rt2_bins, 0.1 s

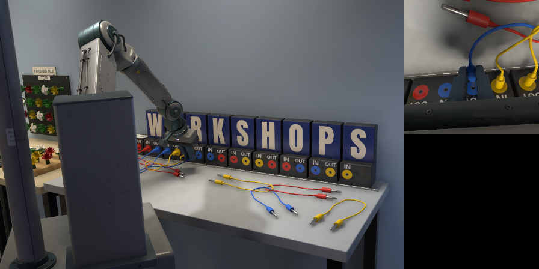R 555 -338 929, 32 -35 -88, 75 66 1, 12. Base. Camera -926 19 1371, 94 -26 -23, -28 -96 -5

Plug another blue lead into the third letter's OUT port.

0 131 125 128 128 128 128 254 128 128 128
